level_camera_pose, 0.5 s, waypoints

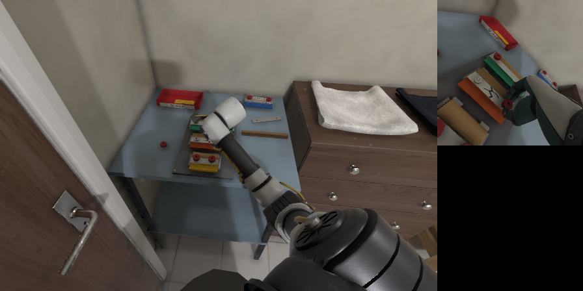R 17 551 582, 1 100 0, -9 0 100, 18, tips 15 30 124, 24 63 125, 6 63 125, -10 41 57, -21 40 52. Base. Head -39 44. Camera 611, 1 72 70, 100 -2 0
R504638395501600500491500600018t500500500i500500500m500500500r500500500l500500500 B500500500 E500500

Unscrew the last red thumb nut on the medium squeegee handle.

R504638395500600500412500547003t501518495i499492498m500493497r500501499l500501499 E501500
